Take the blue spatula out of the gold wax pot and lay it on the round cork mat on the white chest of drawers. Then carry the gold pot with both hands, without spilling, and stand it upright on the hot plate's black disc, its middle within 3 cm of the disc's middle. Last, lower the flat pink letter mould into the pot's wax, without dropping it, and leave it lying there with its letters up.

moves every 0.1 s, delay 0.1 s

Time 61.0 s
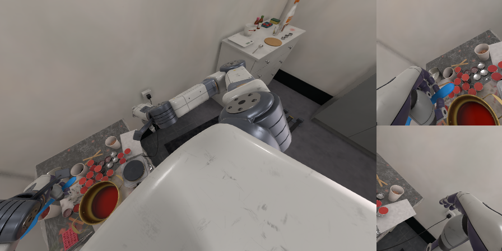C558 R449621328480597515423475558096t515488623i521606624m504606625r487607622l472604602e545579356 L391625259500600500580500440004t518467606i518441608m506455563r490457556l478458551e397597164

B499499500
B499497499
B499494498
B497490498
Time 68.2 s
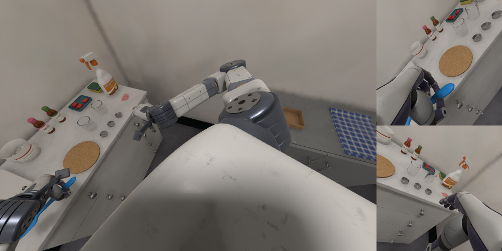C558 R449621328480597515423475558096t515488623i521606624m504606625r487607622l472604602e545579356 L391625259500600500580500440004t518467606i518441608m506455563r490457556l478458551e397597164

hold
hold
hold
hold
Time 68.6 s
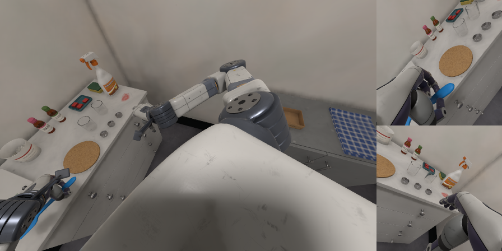C558 R449621328480597515423475558096t515488623i521606624m504606625r487607622l472604602e545579356 L391625259500600500580500440004t518467606i518441608m506455563r490457556l478458551e397597164

hold
hold
hold
L499502505500502500500
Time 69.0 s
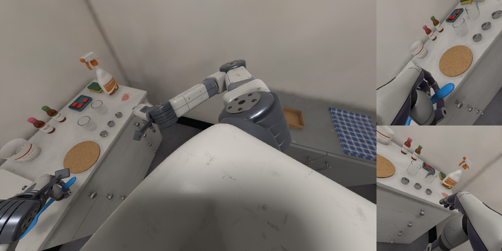C558 R449621328480597515423475558096t515488623i521606624m504606625r487607622l472604602e545579356 L391625259500600500580500440004t518467606i518441608m506455563r490457556l478458551e397597164

L497504511500504500500
L494507522500508500500
L492510532500513500500
L490514541500516500500
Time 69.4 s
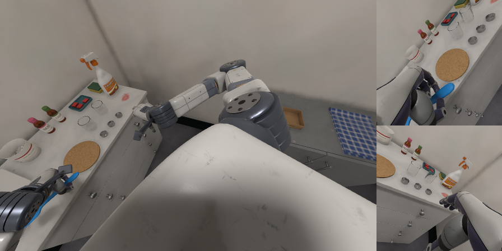C558 R449621328480597515423475558096t515488623i521606624m504606625r487607622l472604602e545579356 L389628268500600500573500431004t518467606i518441608m506455563r490457556l478458551e396598170

L489516546500518500500
L488517548500519501500
L488517549501519501500
L488518547501518500500
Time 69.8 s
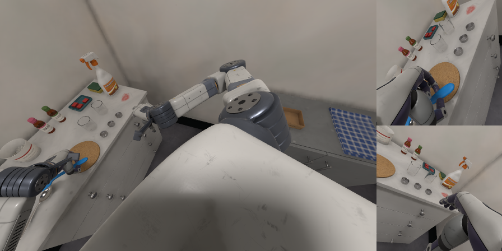C558 R449621328480597515423475558096t515488623i521606624m504606625r487607622l472604602e545579356 L384635287500600499552499415004t518467606i518441608m506455563r490457556l478458551e394599184

L489519543501517500500
L491522535501514500500
L494526526501510501500
L497529514501506501500
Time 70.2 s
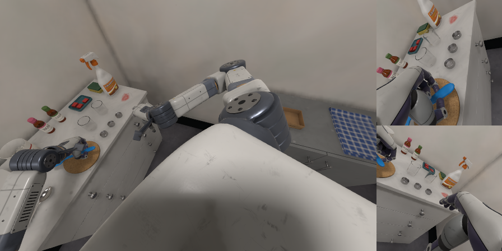C558 R449621328480597515423475558096t515488623i521606624m504606625r487607622l472604602e545579356 L380644302500600499534499406004t518467606i518441608m506455563r490457556l478458551e395599197

L499530506
L500525501
L499518500e503503500
L500511500
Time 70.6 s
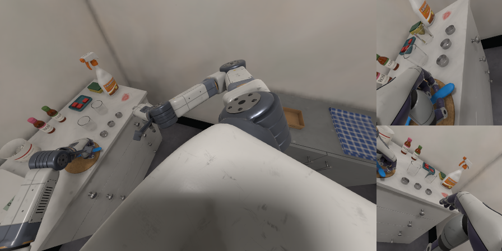C558 R449621328480597515423475558096t515488623i521606624m504606625r487607622l472604602e545579356 L380655304500600500532500405004t518467606i518441608m506455563r490457556l478458551e398602199

L500506500
hold
hold
hold
